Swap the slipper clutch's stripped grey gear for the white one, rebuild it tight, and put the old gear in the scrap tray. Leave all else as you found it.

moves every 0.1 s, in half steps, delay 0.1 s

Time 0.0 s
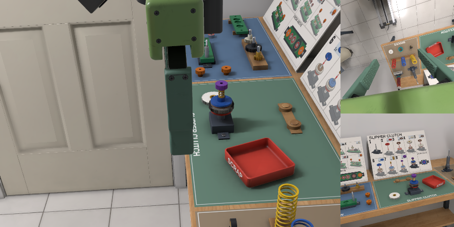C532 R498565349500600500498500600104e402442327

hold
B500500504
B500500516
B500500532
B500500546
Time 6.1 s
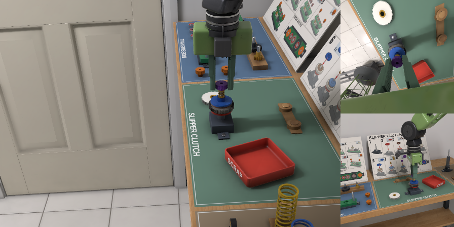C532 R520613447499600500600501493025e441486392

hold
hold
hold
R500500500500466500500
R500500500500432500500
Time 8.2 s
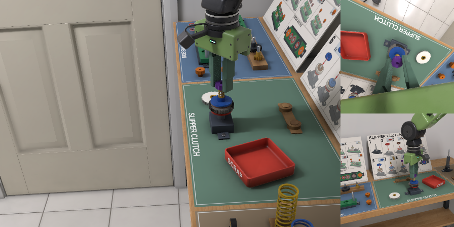C532 R520613447500600500431500573024e441486392

R498500499500420500500
R498500499500420500500
R498500499500418500500
R499500497500418500500
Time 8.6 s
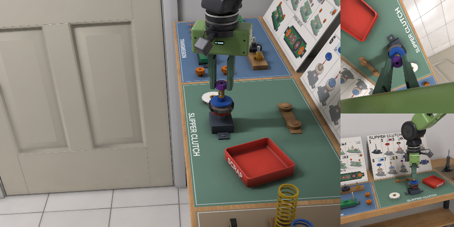C532 R520613447500600500402500521024e441486392

R499500497500420500500
R499500497500420500500
R498500499500420500500
R498500499500420500500
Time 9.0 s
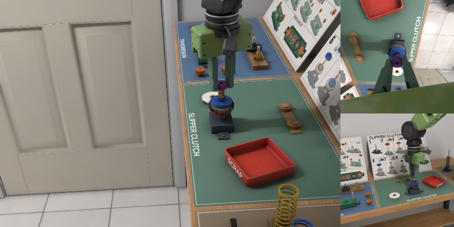C532 R520613447500600500412500453024e441486392

R499500497500418500500
R499500497500418500500
R499500497500420500500
R498500499500420500500
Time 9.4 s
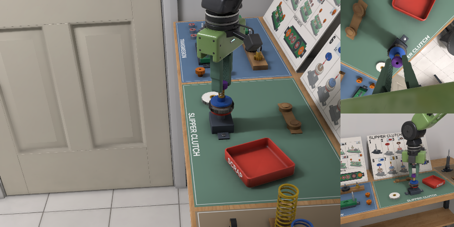C532 R520613447500600500448500415024e441486392

R499500497500420500500
R499500497500418500500
R499500497500418500500
R498500499500430500500
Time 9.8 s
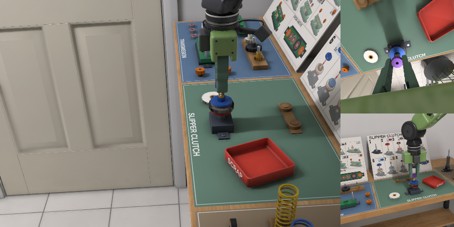C532 R520613447500600500506500400024e441486392

R498500499500460500500
hold
hold
R499500497500500500510
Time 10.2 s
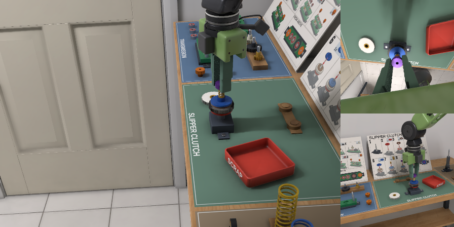C532 R520613447500600500539500408024e441486392

R499500497500500500509
hold
hold
R500500500498502499500
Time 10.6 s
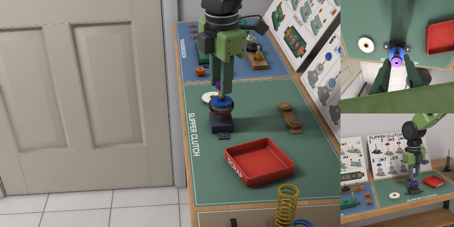C532 R520613446500600500539500408033e441485391

R500500500500526500500
R499500502500558500500
R500500500500576500500
R499500502500580500500
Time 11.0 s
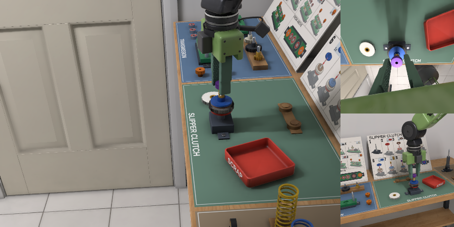C532 R520613446500600500519500402033e441485392

R500500500500580500500
R500500500500580500500
R500500500500580500500
R502500501500580500500
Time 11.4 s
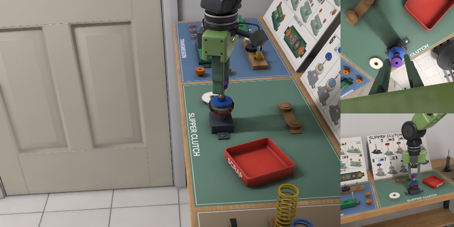C532 R520613447500600500459500409033e441485392

R502500501500580500500
R500500500500580500500
R500500500500580500500
R500500500500580500500
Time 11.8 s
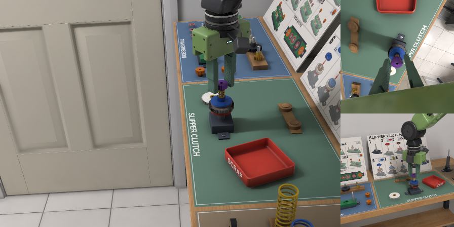C532 R520613447500600500411500455033e441485392

R500500500500582500500
R500500500500582500500
R500500500500580500500
R500500500500580500500
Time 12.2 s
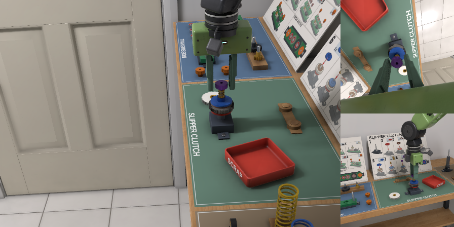C532 R520613447500600500400500507033e441485392

R500500500500580500500
R500500500500580500500
R500500500500580500500
R500500500500580500500
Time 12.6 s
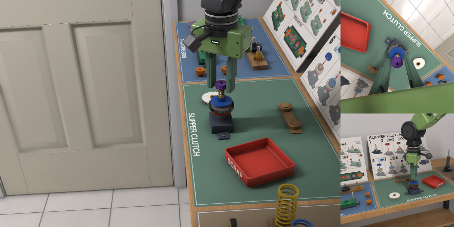C532 R520613447500600500422500563033e441485392

R500500500500580500500
R500500500500580500500
R500500500502580501500
R500500500500580500500
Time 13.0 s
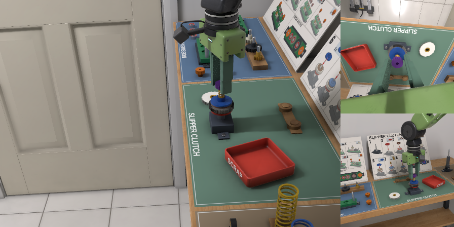C532 R520613447500600500472500596033e441486392

R500500500500580500500
R499500502500580500500
R500500500500580500500
R500500500500580500500
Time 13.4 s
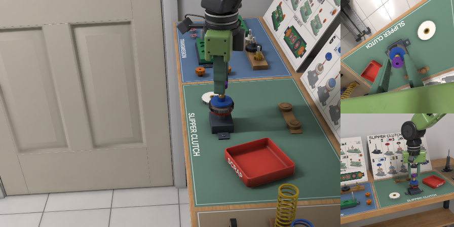C532 R520613447500600500539500592033e441486392

R500500500500582500500
R500500500500582500500
R500500500500580500500
R500500500500580500500
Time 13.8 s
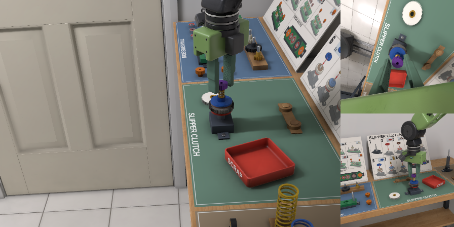C532 R520613447500600500581500559033e441486392

R502500501500580500500
R502500501500576500479
R500500500500552500500
R498500499500522500500
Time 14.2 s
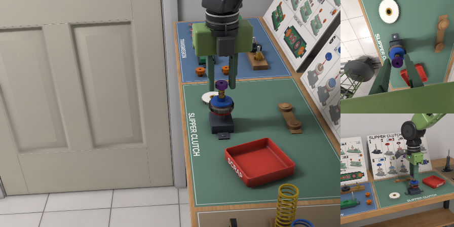C532 R520613447500600500600500503033e441486392

R500500500500508500500
R500500500500500500500
R500500500500472500500
R500500500500438500500
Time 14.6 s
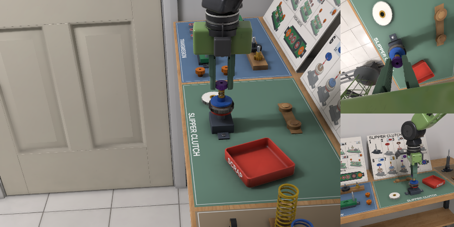C532 R520613447500600500600500493024e441486392

R500500500500422500500
R500500500500420500500
R500500500500420500500
R500500500500418500500
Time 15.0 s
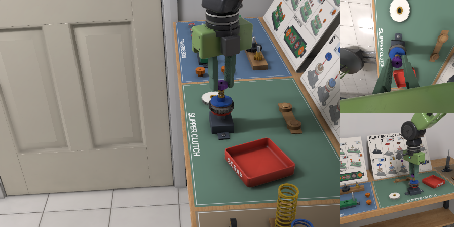C532 R520613447500600500586500550024e441486392

R500500500500418500500
R500500500500418500500
R500500500500420500500
R500500500500420500500
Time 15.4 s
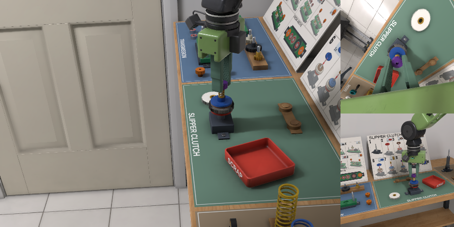C532 R520613447500600500541500591024e441486392

R500500500500418500500
R500500500500418500500
R500500500500420500500
R500500500500420500500
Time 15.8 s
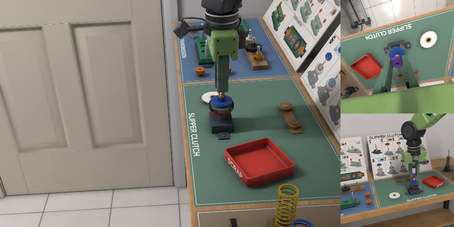C532 R520613447500600500488500599024e441486392

R499500502500418500500
R499500502500418500500
R500500500502420501500
R500500500502420501500
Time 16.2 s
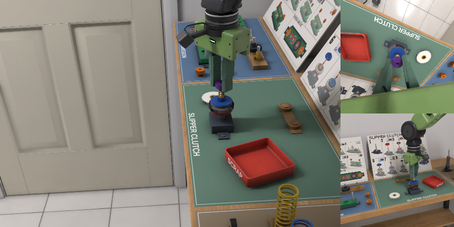C532 R520613447500600500433500574024e441486392

R499500502500418500500
R499500502500418500500
R499500502500420500500
R499500502500420500500
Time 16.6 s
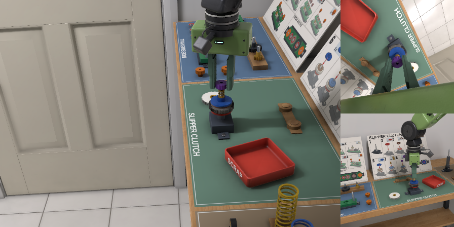C532 R520613447500600500403500522024e441485392

R499500502500418500500
R499500502500418500500
R499500502500418500500
R499500502500420500500
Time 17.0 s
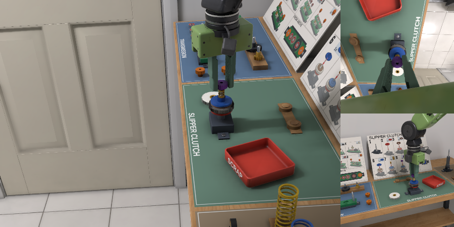C532 R520613447500600500411500455024e441485392

R499500502500420500500
R499500502500418500500
R499500502500418500500
R499500502500420500500
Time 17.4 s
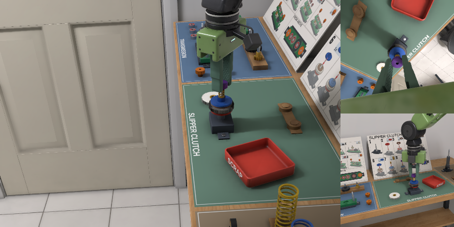C532 R520613447500600500453500412024e441486392

R499500502500420500500
R499500502500418500500
R497500501500418500500
R497500501500426500500
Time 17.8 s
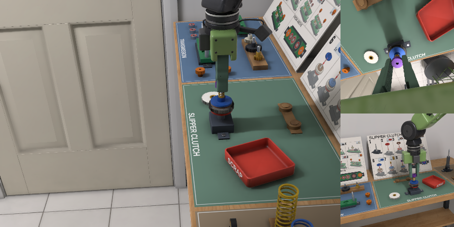C532 R520613447500600500513500401024e441486392

R497500501500456500500
hold
hold
R497500501500500500510
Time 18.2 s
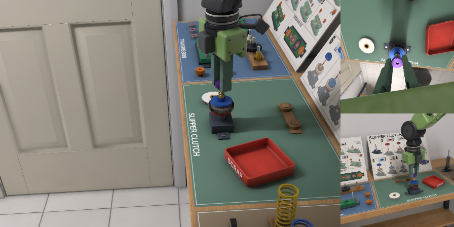C532 R520613447500600500539500408024e441485392

R497500501500502500509
R500500500500502500500
hold
hold
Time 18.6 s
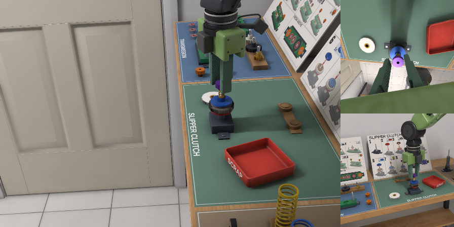C532 R520613447500600500539500408033e441485392

R500500500500522500500
R500500500500554500500
R500500500500574500500
R500500500500580500500
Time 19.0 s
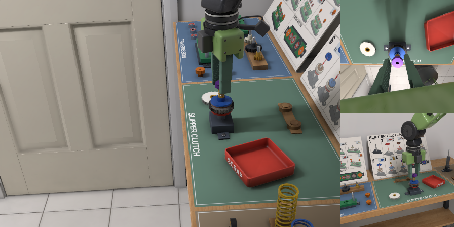C532 R520613447500600500520500402033e441485392

R500500500500580500500
R500500500500580500500
R500500500500580500500
R500500500500580500500
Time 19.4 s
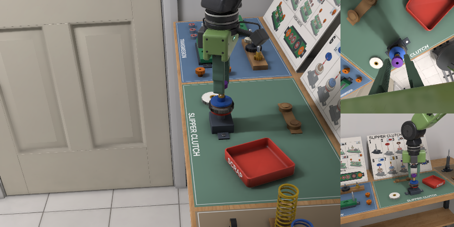C532 R520613447500600500454500411033e441485392

R500500500500580500500
R500500500500580500500
R500500500500582500500
R500500500500582500500
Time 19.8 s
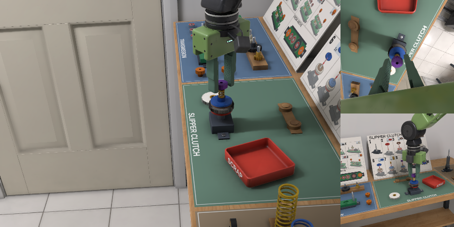C532 R520613447500600500415500447033e441485392

R500500500500580500500
R500500500500580500500
R500500500500580500500
R500500500500580500500
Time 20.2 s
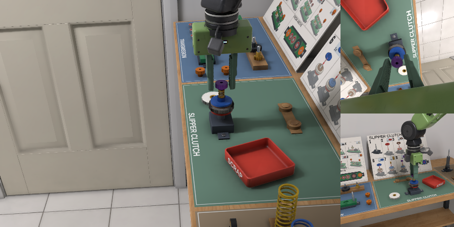C532 R520613447500600500400500505033e441485392

R500500500500580500500
R500500500500580500500
R500500500500580500500
R500500500500580500500
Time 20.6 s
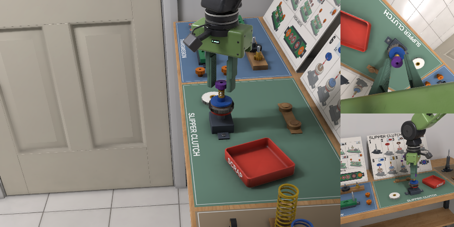C532 R520613447500600500421500562033e441486392

R500500500500580500500
R500500500500580500500
R500500500500580500500
R500500500500580500500
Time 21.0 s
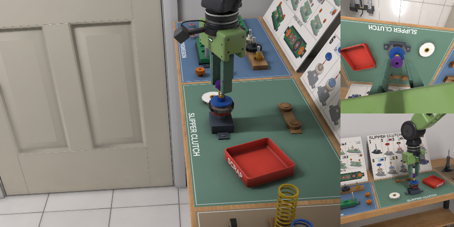C532 R520613447500600500470500596033e441486392

R500500500500580500500
R500500500500580500500
R500500500500582500500
R500500500500582500500
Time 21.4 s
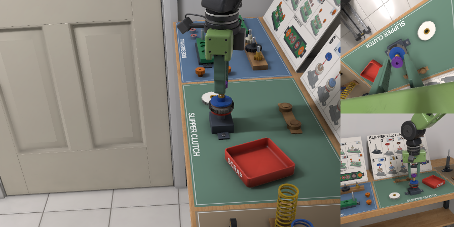C532 R520613447500600500530500595033e441486392

R500500500500580500500
R500500500500580500500
R500500500500580500500
R500500500500580500500
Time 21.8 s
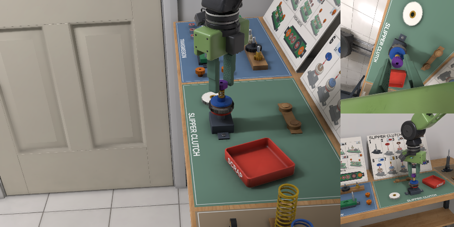C532 R520613447500600500580500560033e441486392

R500500500500580500500
R500500500500578500479
R500500500500554500500
R500500500500524500500
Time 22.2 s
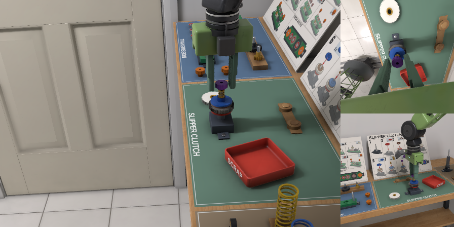C532 R520613447499600500600501504033e441486392

R500500500500510500500
hold
R500500500500474500500
R500500500500440500500
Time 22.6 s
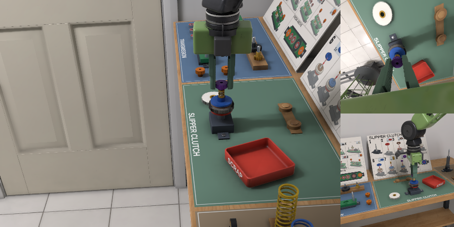C532 R520613447499600500600501492024e441486392

R500500500501424498500
R500500500501420498500
R500500500500418500500
R500500500500418500500
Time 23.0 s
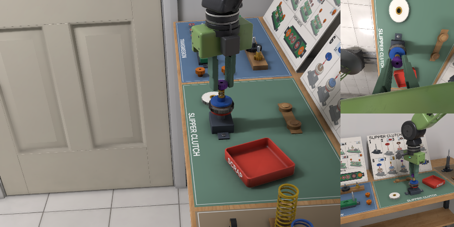C532 R520613447500600500591500542024e441486392

R500500500501418498500
R500500500500418500500
R500500500500420500500
R500500500500420500500
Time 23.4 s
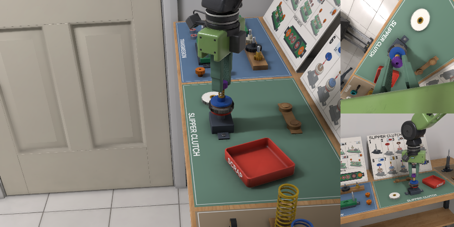C532 R520613447500600500549500587024e441486392

R500500500500420500500
R500500500500418500500
R500500500500418500500
R500500500500420500500
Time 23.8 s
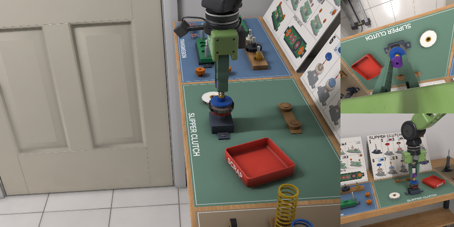C532 R520613447500600500482500598024e441486392

R500500500500420500500
R499500502500418500500
R499500502500418500500
R499500502502420501500
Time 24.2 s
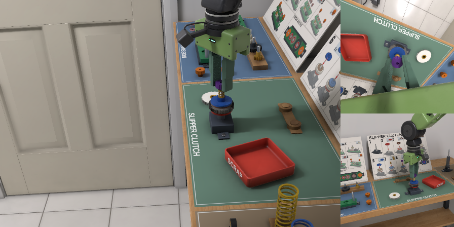C532 R520613447500600500435500576024e441486392

R500500500502420501500
R500500500500418500500
R499500502500418500500
R499500502500418500500
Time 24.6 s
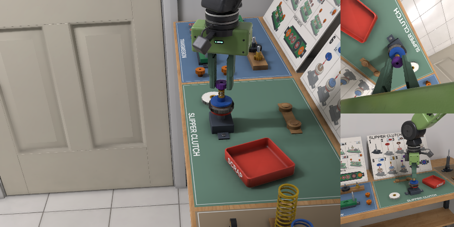C532 R520613447500600500403500524024e441485392

R499500502500420500500
R499500502500420500500
R499500502500418500500
R499500502499418502500
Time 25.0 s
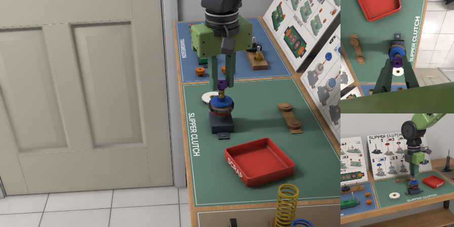C532 R520613447500600500407500464024e441485392

R499500502499420502500
R499500502500420500500
R499500502500418500500
R499500502500418500500
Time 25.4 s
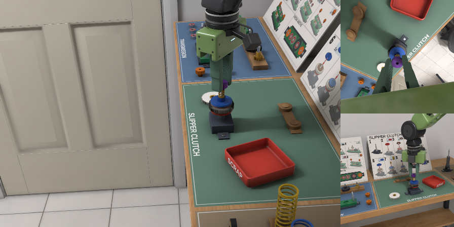C532 R520613447500600500445500417024e441485392

R499500502500420500500
R499500502500420500500
R497500501500418500500
R497500501499424502500
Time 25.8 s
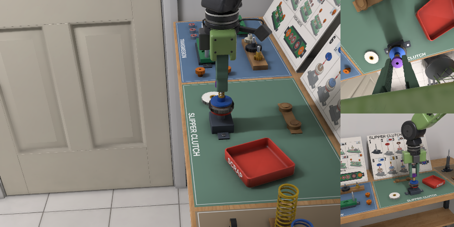C532 R520613447500600500503500400024e441485392

R497500501499454502500
R499500502500484500500
hold
hold
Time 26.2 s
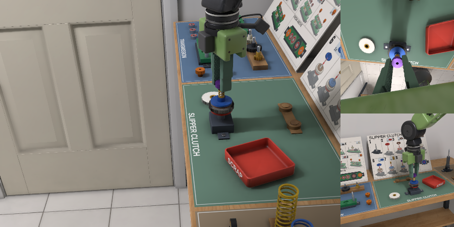C532 R520613447500600500539500408024e441485392

R497500501500500500510
R497500501500500500509
R500500500
R503500499500502500500
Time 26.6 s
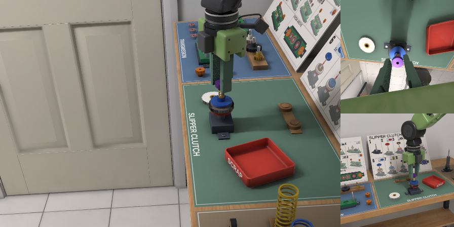C532 R520613447500600500539500408033e441485392

R500500500500508500500
R500500500500534500500
R500500500500564500500
R500500500500578500500
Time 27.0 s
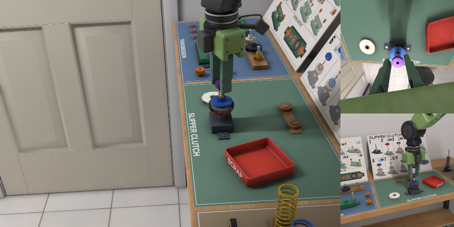C532 R520613447500600500529500404033e441485392

R500500500500580500500
R500500500500580500500
R500500500500580500500
R500500500500580500500
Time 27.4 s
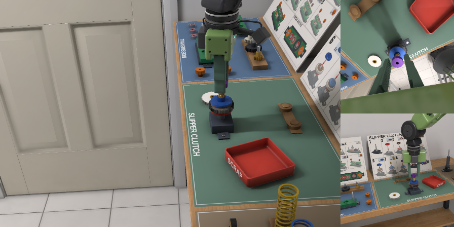C532 R520613447500600500470500405033e441485392

R500500500500580500500
R500500500500580500500
R500500500500582500500
R500500500500582500500
